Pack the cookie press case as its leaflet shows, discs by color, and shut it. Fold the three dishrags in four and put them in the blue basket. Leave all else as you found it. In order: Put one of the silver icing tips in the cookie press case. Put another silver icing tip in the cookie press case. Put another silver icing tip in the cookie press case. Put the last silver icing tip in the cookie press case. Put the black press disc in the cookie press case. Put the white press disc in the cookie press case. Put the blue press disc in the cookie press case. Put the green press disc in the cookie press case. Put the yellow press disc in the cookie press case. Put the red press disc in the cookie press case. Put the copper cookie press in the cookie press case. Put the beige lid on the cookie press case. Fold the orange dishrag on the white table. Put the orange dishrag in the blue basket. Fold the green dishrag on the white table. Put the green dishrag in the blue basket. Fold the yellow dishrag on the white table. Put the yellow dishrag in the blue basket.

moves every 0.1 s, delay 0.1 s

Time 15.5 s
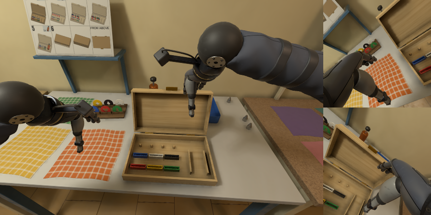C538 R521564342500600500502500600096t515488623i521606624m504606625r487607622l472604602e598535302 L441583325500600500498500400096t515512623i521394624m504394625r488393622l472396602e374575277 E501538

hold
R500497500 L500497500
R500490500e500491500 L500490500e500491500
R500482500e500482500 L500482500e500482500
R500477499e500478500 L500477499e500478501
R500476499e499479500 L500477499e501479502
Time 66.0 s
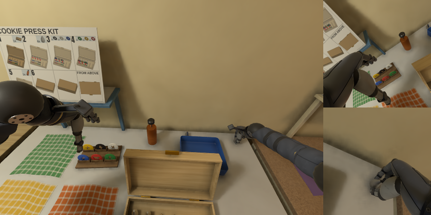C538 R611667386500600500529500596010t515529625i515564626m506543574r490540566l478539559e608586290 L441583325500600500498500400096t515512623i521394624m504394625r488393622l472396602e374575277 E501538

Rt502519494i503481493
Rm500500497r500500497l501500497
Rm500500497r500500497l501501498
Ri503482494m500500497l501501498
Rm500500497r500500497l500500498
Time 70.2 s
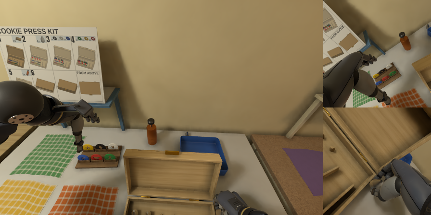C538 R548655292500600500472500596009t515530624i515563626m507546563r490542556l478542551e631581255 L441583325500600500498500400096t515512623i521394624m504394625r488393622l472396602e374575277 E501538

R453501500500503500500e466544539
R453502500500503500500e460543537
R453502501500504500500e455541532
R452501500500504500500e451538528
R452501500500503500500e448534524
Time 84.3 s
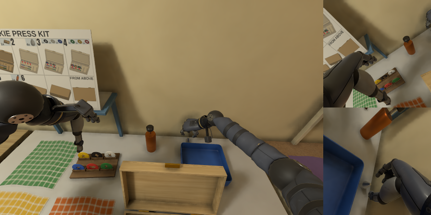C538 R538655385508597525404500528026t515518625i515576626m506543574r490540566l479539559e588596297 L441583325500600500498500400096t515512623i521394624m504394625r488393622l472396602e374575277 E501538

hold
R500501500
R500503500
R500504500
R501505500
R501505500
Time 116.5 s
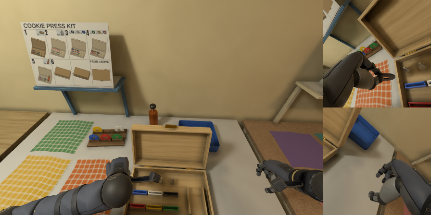C538 R594633310500600499502501600027t515518624i515576625m506544575r490540566l478539559e638550228 L465636316486599509524513404000t517461625i520449626m506455563r490457556l478458551e405620268 E501538

L507503493499497501500e545540452
L510503493e529518476
L523502495e534513488
L535503495e542512494
L541503495501499500500e543509499
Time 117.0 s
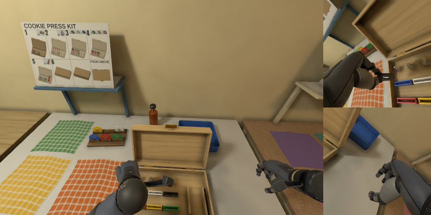C538 R594633310500600499502501600027t515518624i515576625m506544575r490540566l478539559e638550228 L475638313485599508527512404000t517461625i520449626m506455563r490457556l478458551e427634254 E501538

L542502496e542506500
L542502497e542503499
L542502498e540501500
L541503498501499500500
L539505498
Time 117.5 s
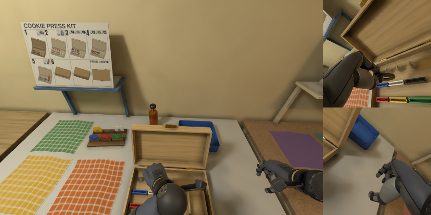C538 R594633310500600499502501600027t515518624i515576625m506544575r490540566l478539559e638550228 L498639312484598509528513405000t517461625i520449626m506455563r490457556l478458551e450635255 E501538

L530512498e517497504
L519519498e501498508
L507520500e492498509
L501516500e490498509
L499508500e493499506
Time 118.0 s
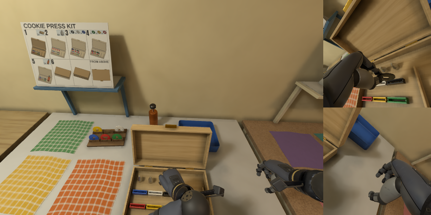C538 R594633310500600499502501600027t515518624i515576625m506544575r490540566l478539559e638550228 L508647311484598510529514405000t517461625i520449626m506455563r490457556l478458551e452634258 E501538

Le497500502
hold
L500500500
hold
L499501500
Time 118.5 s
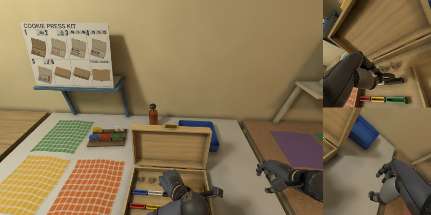C538 R593633311500600499502501600027t515518624i515576625m506544575r490540566l478539559e638550228 L508648311484598509529514405000t517461625i520449626m506455563r490457556l478458551e451634259 E501538

L499502500500502500500
L499502500500503500500
L499503499500503500500
L499504499500504500500
L499505500501504500500
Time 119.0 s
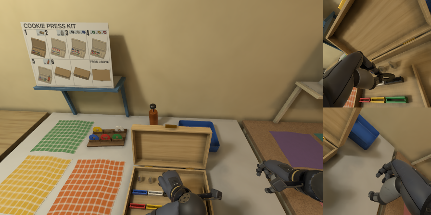C538 R593633311500600499502501600027t515518624i515576625m506544575r490540566l478539559e638550228 L507650311485598510524514404000t517461625i520449626m506455563r490457556l478458551e449634258 E501538

L499505500501503499500
L500506500
L500506500
L499505500
L500505500
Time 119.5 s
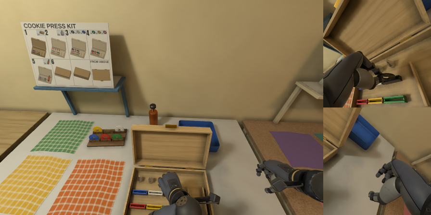C538 R593633311500600499502501600027t515518624i515576625m506544575r490540566l478539559e638550228 L507653311486598511521514403000t517461625i520449626m506455563r490457556l478458551e446635257 E501538

L500506500
L500506500
L499505500
L500504500
L500504500
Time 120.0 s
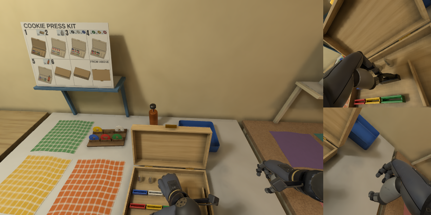C538 R593633311500600499502501600027t515518624i515576625m506544575r490540566l478539559e638550228 L507656311486598511521514403000t517461625i520449626m506455563r490457556l478458551e446635256 E501538

L500503500
L500503499
L500500500
hold
hold
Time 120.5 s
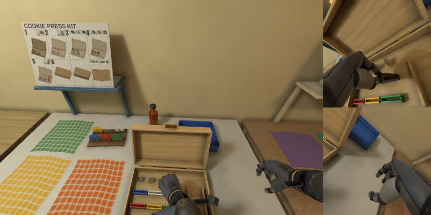C538 R594633311500600499502501600027t515518624i515576625m506544575r490540566l478539559e638550228 L507656311486598511521514403000t517461624i520449626m506455563r490457556l478458551e446635256 E501538

hold
hold
hold
Lt504487495i499512495
Lt501497499i499503499
Lt500501500i500499501
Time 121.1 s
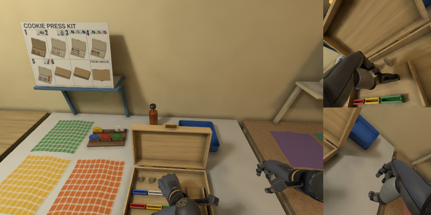C538 R593633311500600499502501600027t515518624i515576625m506544575r490540566l478539559e638550228 L507656311486598511521514403000t516462625i518450625m506455563r490457556l478458551e446635256 E501538

Lt501501500i501497501
Lt501502500i501496501
Lt501505500i501493501m500500501r500501501l500500501
Lt500511500i499487500m500501505r500502504l500501504
Lt499508500i497489499m500502507l501503504
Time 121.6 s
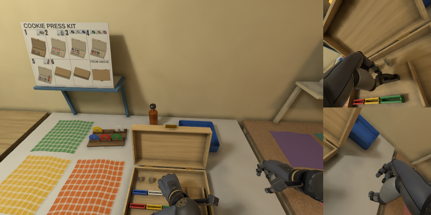C538 R593633311500600499502501600027t515518624i515576625m506544575r490540566l478539559e638550228 L507656311486598511521514403005t517468625i519441627m506456565r490458557l478459552e446635256 E501538

Lt499504500i497494499m500501507r500501506l500501504
Li497498499m500500506l500500502
Lt499499500m500499503r500500504l500500502
Li499500500m500500502
Lm500500502r500500502l501500502
Lr500500502
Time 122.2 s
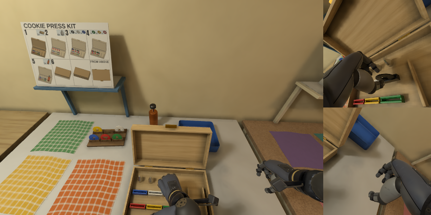C538 R594633311500600499502501600027t515518624i515576625m506544575r490540566l478539559e638550228 L507656311486598511521514403011t515472625i515434626m506457574r490459566l479460558e446635256 E501538

Ll501500502
Lr500501501
L500499499
L500496499
L500492500
L499488501
L499485500
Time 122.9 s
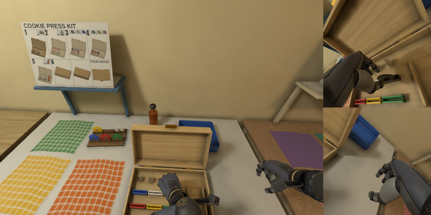C538 R593633311500600499502501600027t515518624i515576625m506544575r490540566l478539559e638550228 L507653311486598511521514403011t515472625i515434626m506457574r490460566l479460559e446635257 E501538

L500481500
L500481500
L500489500
hold
hold
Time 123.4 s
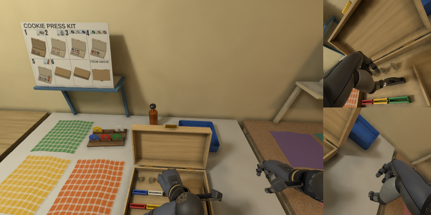C538 R594633311500600499502501600027t515518624i515576625m506544575r490540566l478539559e638550228 L507646311486598511521514403011t515472625i515434626m506457574r490460566l479460559e449634259 E501538

hold
Lt500502500i500497500m500500501
Lt500512502i500486502m499498516
Lt500527501i504472501m498486536
Lt500535498i504470499m498455546
Lt500529497i506476497m500442533
Li505486497m502457513
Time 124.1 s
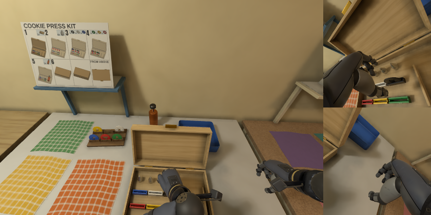C538 R593633311500600499502501600027t515518624i515576625m506544575r490540566l478539559e638550228 L507646311486598511521514403082t515506625i520400626m504418624r490460566l479460559e449634259 E501538

Lm502476501
hold
Li501499500
Lt500495501i501502501m500502500
L495499501t500486501i500511501m500511500
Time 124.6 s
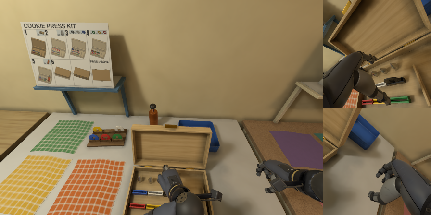C538 R593633311500600499502501600027t515518624i515576625m506544575r490540566l478539559e638550228 L507646311486598511521514403096t515511623i524395624m506394625r490460566l479460559e449634259 E501538

L489498502499501500500t500485501i500511501m500512500
L482497503t500487500i500511500m500512500
L475496504499501500500t500488500i500510500m500512500e477500502
L468495505498502499500t500487500i500511500m500512500e470499502
L463493506498503499500t500486500i500511500m500512500e466498499
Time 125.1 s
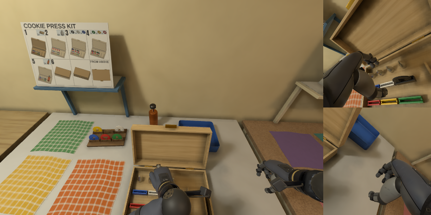C538 R593633311500600499502501600027t515518624i515576625m506544575r490540566l478539559e638550228 L496644313487599510519512403060t515489624i523414626m506414625r490460566l479460559e438634259 E501538

L460493506498503499500t500488500i500510500m500512500e464497497
L459493506498502499500t500491500i500511500m500512500e463495496
L459493507498502499500t500501500m500507500e463493496
L460494508498503499500t500497499i500503499m500502499r500500499e463491495
L460494510498503499500t500497500i500505500m500503500r500499500e464489495
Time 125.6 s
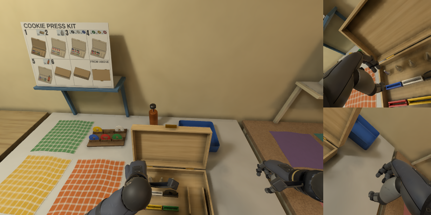C538 R593633311500600499502501600027t515518624i515576625m506544575r490540566l478539559e638550228 L474640317489599506514508401036t515479624i523428626m506429625r490460566l479460559e418631257 E501538

L461494513498502499500t500497500r500500501e466487496
L463494517498502499500i500501500m500501500r500500501
L464495520498503499500t501492499i500504499m500505499r500500498l500500499
L466496523t500499500i500501500m500501500r500500499l500501501
L467496526499502499500t500494499i500504499m500503499r500500499l500501500
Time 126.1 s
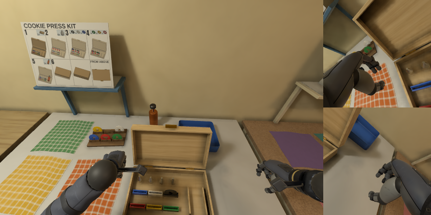C538 R594633311500600499502501600027t515518624i515576625m506544575r490540566l478539559e638550228 L453638326492600503509504401024t516472624i523433625m506433625r490460565l479461559e401623255 E501538

L470496529499502499500t499503500i500499500m500498500r500500501l500500501
L472497531499502499500
L475498532499502499500t500504501m500498501
L477498534499502499500
L480499536499502499500
